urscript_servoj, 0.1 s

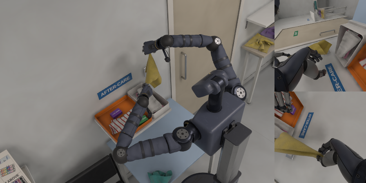R joints 132 17 -91 79 83 -76 -10, 597 -29 768, 60 -45 -67, 53 84 -9, 0, tips 16 42 123, 21 57 125, 4 55 125, -13 52 121, -27 54 110. L joints 95 68 -74 133 73 -44 -36, 505 144 582, 86 -3 -50, 3 100 0, 36, tips 15 -21 125, 21 -72 125, 4 -73 125, -13 -73 122, -27 -75 109. Torso joints 880. Base. Camera -460 776 1763, 60 -37 -71, -63 -77 -13
servoj([2.2953, 0.2896, -1.5798, 1.3782, 1.4548, -1.3288, -0.1773]) # right
rq_move(255) # right
set_thumb([0.016, 0.042, 0.123]) # right
set_index([0.021, 0.057, 0.125]) # right
set_middle([0.004, 0.055, 0.125]) # right
set_ring([-0.013, 0.052, 0.121]) # right
set_little([-0.027, 0.054, 0.110]) # right
servoj([1.6513, 1.1822, -1.2991, 2.3153, 1.2671, -0.7600, -0.6235]) # left
rq_move(159) # left
set_thumb([0.015, -0.021, 0.125]) # left
set_index([0.021, -0.072, 0.125]) # left
set_middle([0.004, -0.073, 0.125]) # left
set_ring([-0.013, -0.073, 0.122]) # left
set_little([-0.027, -0.075, 0.109]) # left
set_torso([0.880])
set_base([0.000, 0.000, 0.0000])

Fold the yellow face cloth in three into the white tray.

set_thumb([0.016, 0.048, 0.121]) # right
set_index([0.021, 0.053, 0.123]) # right
set_middle([0.004, 0.054, 0.124]) # right
set_ring([-0.013, 0.053, 0.121]) # right
set_base([0.000, 0.000, 0.0001])
